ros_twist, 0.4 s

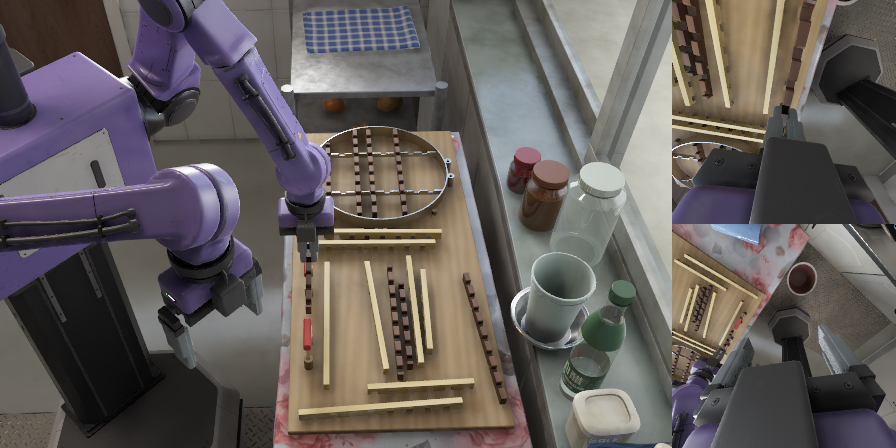R 539 -18 391, 0 0 -100, 0 -100 0, 94. L 360 301 119, 1 0 -100, -71 -70 0, 9. Base. Camera 971 -264 1074, -48 50 -73, 73 68 -1

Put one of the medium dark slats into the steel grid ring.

right_twist: {linear: {x: 0.000, y: 0.000, z: 0.000}, angular: {x: 0.00, y: 0.00, z: 0.00}}
right_gripper: {position: 0.094}
left_twist: {linear: {x: -0.108, y: 0.194, z: 0.001}, angular: {x: 0.00, y: 0.00, z: 0.00}}
left_gripper: {position: 0.000}
cmd_vel: {linear: {x: 0.000, y: 0.000}, angular: {z: 0.000}}
